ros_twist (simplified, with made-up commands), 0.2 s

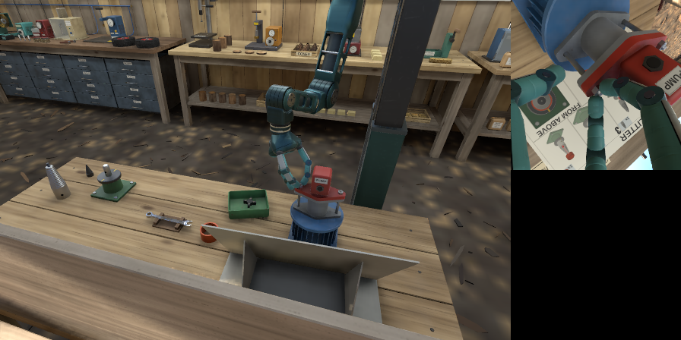R 114 409 203, -52 45 -72, -55 46 69, 32, tips 0 -46 153, 12 7 152, -11 7 152. Base. Camera 3 1066 692, 29 -78 -56, -94 -34 -1

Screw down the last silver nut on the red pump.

twist: {linear: {x: -0.002, y: -0.006, z: 0.048}, angular: {x: -0.01, y: 0.04, z: -0.14}}
gripper: {position: 0.024}
thumb: {thumb_x: 0.000, thumb_y: 0.000, thumb_z: 0.000}
index: {index_x: 0.000, index_y: 0.000, index_z: 0.000}
middle: {middle_x: 0.000, middle_y: 0.000, middle_z: 0.000}
cmd_vel: {linear: {x: 0.000, y: 0.000}, angular: {z: 0.00}}
